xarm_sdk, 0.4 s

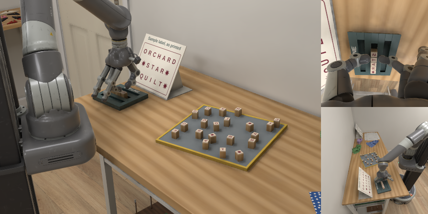R 348 397 52, -2 -1 -100, -89 -46 2, 20, tips 0 -23 158, 30 119 162, 0 20 160, -30 118 162. Base. Camera 45 -1201 748, 24 87 -44, 95 -30 -5
arm.set_servo_cartesian([347.9, 397.3, 51.8, 178.9, -0.2, -62.3])
arm.set_gripper_position(112)
arm.move_thumb(0.0, -22.9, 158.3)
arm.move_index(30.3, 118.5, 162.1)
arm.move_middle(0.0, 20.5, 160.1)
arm.move_ring(-30.3, 118.1, 162.5)
base.move(0.0, 0.0, 0.0)

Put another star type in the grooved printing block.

arm.set_servo_cartesian([364.3, 375.9, 75.8, 178.5, -0.2, -57.9])
arm.move_thumb(0.0, -22.7, 158.4)
arm.move_index(30.3, 124.5, 157.1)
arm.move_middle(0.0, 20.8, 160.0)
arm.move_ring(-30.3, 124.2, 157.8)
base.move(0.1, 0.0, 0.0)
